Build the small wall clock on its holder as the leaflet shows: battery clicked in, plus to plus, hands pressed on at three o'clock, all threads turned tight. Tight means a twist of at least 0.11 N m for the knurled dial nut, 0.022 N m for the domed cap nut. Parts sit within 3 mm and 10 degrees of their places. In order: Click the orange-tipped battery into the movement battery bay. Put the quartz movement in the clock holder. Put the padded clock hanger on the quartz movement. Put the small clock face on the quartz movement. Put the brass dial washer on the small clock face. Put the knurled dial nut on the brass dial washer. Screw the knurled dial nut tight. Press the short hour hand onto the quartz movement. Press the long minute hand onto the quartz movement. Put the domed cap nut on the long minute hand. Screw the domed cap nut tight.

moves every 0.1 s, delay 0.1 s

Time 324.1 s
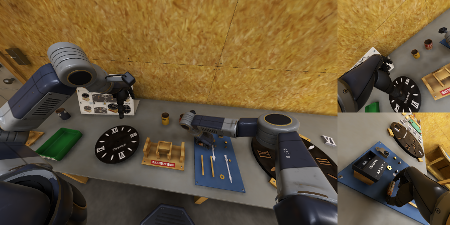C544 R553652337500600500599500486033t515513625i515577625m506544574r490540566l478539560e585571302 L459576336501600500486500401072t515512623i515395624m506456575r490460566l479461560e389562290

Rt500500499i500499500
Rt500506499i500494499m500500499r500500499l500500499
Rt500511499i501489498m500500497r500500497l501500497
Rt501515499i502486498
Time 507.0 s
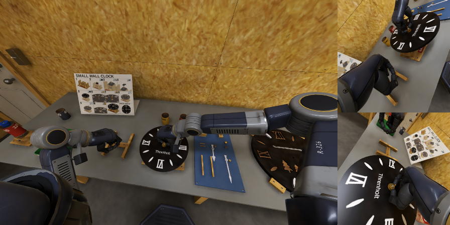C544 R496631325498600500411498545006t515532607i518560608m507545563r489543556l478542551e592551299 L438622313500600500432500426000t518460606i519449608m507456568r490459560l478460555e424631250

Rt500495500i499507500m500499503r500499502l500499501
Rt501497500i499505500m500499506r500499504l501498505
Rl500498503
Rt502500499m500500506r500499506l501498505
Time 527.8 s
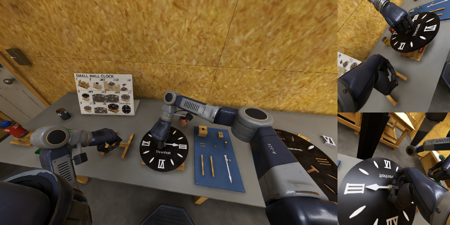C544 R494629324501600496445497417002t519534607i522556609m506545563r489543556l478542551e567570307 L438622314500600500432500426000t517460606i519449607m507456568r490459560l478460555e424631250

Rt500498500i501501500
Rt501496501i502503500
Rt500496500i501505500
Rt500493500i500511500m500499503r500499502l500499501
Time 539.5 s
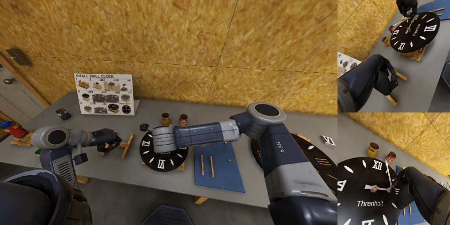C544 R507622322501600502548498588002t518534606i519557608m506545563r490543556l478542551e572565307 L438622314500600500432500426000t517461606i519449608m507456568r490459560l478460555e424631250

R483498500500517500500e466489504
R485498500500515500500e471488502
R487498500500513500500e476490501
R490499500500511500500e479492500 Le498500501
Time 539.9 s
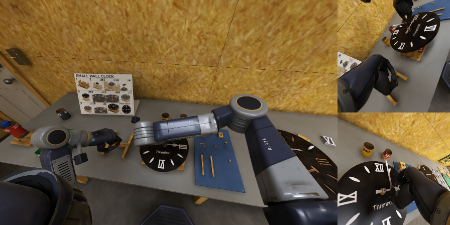C544 R500622323501600502568498573002t518534606i519557608m506545563r490543556l478542551e558560309 L438623314500600500432500426000t517461606i519449608m507456568r490459560l478460555e424631250

R492500500500509500500e483493499
R495501500500506500500e488495499
R497503500500504500500e492495499 Lt500498499
hold
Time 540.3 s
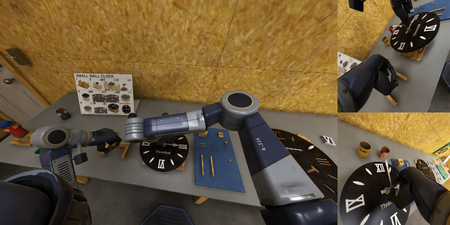C544 R497622323502600501576498564002t518534606i519557608m506545563r490543556l478542551e551556308 L438622314500600500432500426000t517461606i519449608m507456568r490459560l478460555e424630250

hold
hold
hold
hold
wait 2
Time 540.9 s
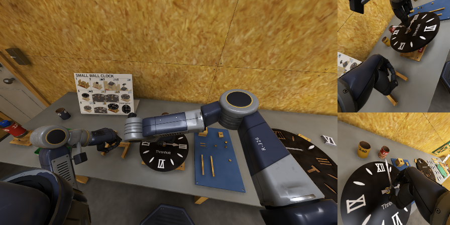C544 R496622323502600501577498564002t518534606i519557608m506545563r490543556l478542551e549555308 L438622314500600500432500426000t517460605i519449608m507456568r490459560l478460555e423630250

hold
hold
R502500498
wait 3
R502500498500498500500
R502501497501496501500e503493500
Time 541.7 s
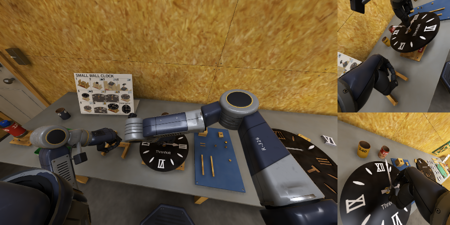C544 R496622323502600501577498564002t518534606i519557608m506545563r490543556l478542551e550555308 L438622314500600500432500426000t517460605i519449608m507456568r490459560l478460555e423630250

R502502497501494501500e502488499
R503502497501494501500
R502501498501495501500
R501500499500496500500
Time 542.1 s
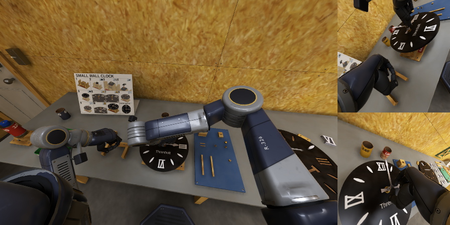C544 R497623323501600503572498570002t518534606i519557608m506545563r490543556l478542551e551552308 L438622314500600500432500426000t517460605i519449608m507456568r490459560l478460555e424630250

R502500499500498500500t499506498i501492495r500501500
hold
R501500498
hold
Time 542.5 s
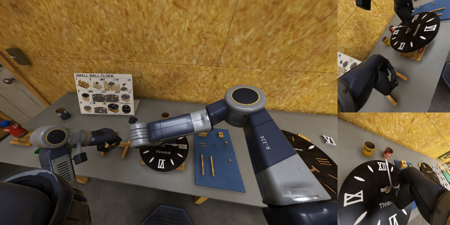C544 R497623323500600503569498572002t518533607i518556608m506545563r490543556l478542551e552552308 L438622314500600500432500426000t517460605i519449608m507456568r490459560l478460555e423630250

hold
hold
R501499499499500501500
R501500500498501502500t501507496i501494497e503497500
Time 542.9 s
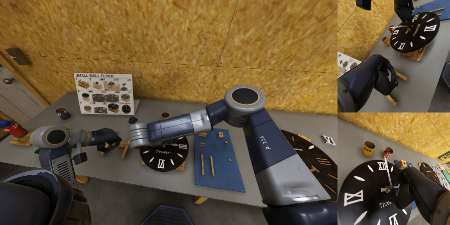C544 R497624322500600503569498572002t517533608i519556607m506545563r490543556l478542551e552552308 L438622314500600500432500426000t517460605i519449608m507456568r490459560l478460555e423630250

R501500500497501504500
R501500500496502505500
R501500499496502504500
R501500500496501503500
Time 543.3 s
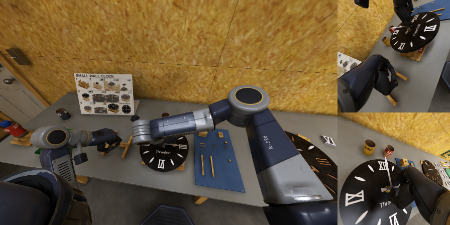C544 R497624323495600498571505571002t517533608i519556608m506545563r490543556l478542551e555552308 L438622314500600500432501426000t517460605i519449608m507456568r490459560l478460555e424631250

R501500500497501503500
R501500499
R501500498499500501500
hold
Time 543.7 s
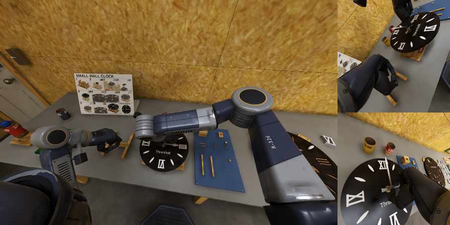C544 R497624323491599494572510569002t517533608i519556608m506545563r490543556l478542551e557553308 L438622314500600500432500426000t517460605i519449608m507456568r490459560l478460555e424631250

R501499499
hold
hold
R501500499t501508495i501495497
R501502499
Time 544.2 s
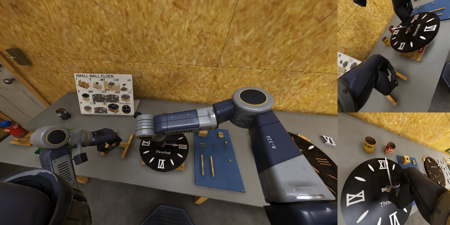C544 R497624323491599493571511569002t517533608i519556608m506545563r490543556l478542551e558553308 L438622314500600500432500426000t517460605i519449608m507456568r490459560l478460555e424631250

R501503498
R501502499
R501502499
hold
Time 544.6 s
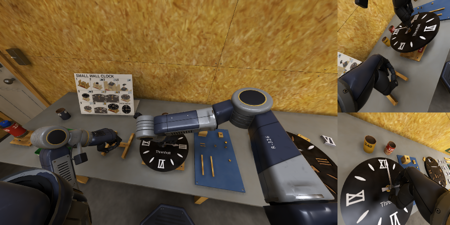C544 R497625323491599493571511569002t518534606i518557608m506545563r490543556l478542551e558554309 L438622314500600500432500426000t517460605i519449608m507456568r490459560l478460555e424631250

hold
hold
hold
R501500499501500499500
R501500499502499498500
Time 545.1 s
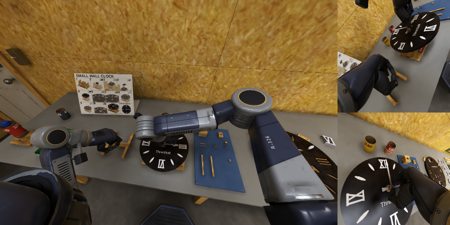C544 R497626323491599493571511569002t518534606i518557608m506545563r490543556l478542551e558554309 L438622314500600500432500426000t517460605i519449608m507456568r490459560l478460555e424630250

R501501499504499496500
R500501499504499495500
R500501499504499495500
R501502499503499496500
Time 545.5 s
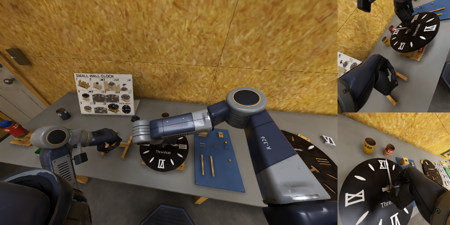C544 R497626323497600498571503571002t518534606i518557608m506545563r490543556l478542551e554554309 L438622314500600500432500426000t517460605i519449608m507456568r490459560l478460555e424630250

R501501499502499497500
R501500499502500498500
R501500499
hold
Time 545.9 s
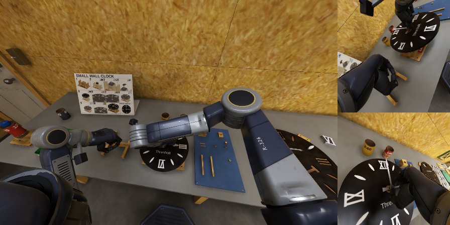C544 R497627323501600502570498571002t518534606i518557608m506545563r490543556l478542551e551554308 L438622314500600500432500426000t517460605i519449608m507456568r490459560l478460555e424630250

hold
Rt500503498i501497498
Rt499500500i500499500
Rt500498500i500502500
Rt500496501i499503500
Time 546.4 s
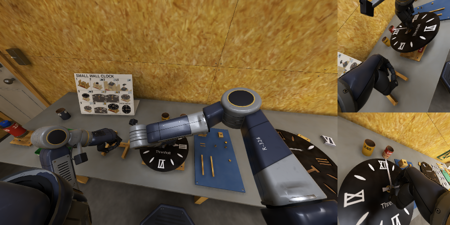C544 R497627323501600502570498571002t518533607i519557608m506545563r490543556l478542551e551554308 L438622314500600500432500426000t517460605i519449608m507456568r490459560l478460555e424630250

Rt500495501i499505500
Rt500498500i499505500m500499502r500499502l500499501
Rt500500499m500499506r500498504l500498503
Rr500499503l501498505
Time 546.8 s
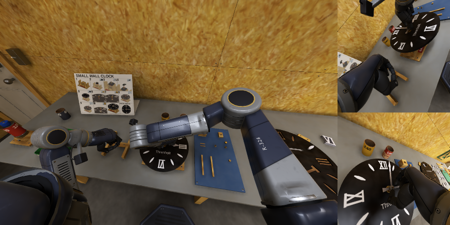C544 R497627323501600502570498571009t518529607i518562608m506544564r490543557l478542551e551554308 L438622314500600500432500426000t517460605i519449608m507456568r490459560l478460555e424631250

Rm500500506r500498506l501499503
Rt500501500m500500506l501498503
R500500499r500499505l501499503
R499500499m500500502r500500502l501499503
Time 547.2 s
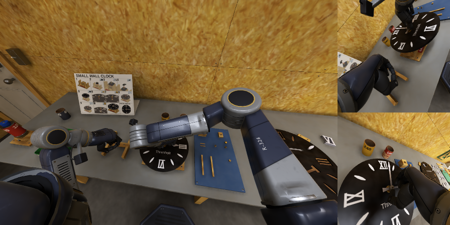C544 R497627323501600502570498571008t518530606i518563608m506543572r490540563l478539556e551554308 L438622314500600500432500426000t517460605i519449608m507456568r490459560l478460555e424631250

R499500500m500500501r500500502
Rm500500501l500500501
Rr500500501l500500501
hold
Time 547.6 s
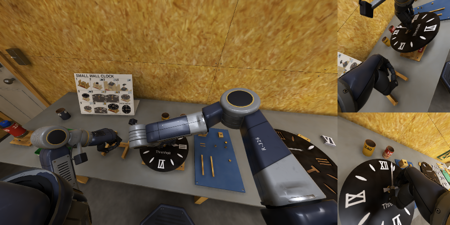C544 R497627323501600502570498571008t518531607i518563608m506543574r490540565l479539559e550554308 L438622314500600500432500426000t517460605i519449608m507456568r490459560l478460555e424631250

hold
R501499498500505500500
R500500498500511500500e491500499
R500500498500515500500e487495498
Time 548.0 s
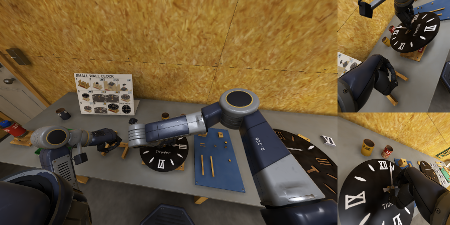C544 R496627323501600502574498567007t518531606i518563608m506543574r490540566l479539559e550555308 L438622314500600500432500426000t517460605i519449608m507456568r490459560l478460555e424630250

R501499498500515500500e488493498
R501499498500514500500e489492498
R501500498500513500500e488490497
R501500499500511500500
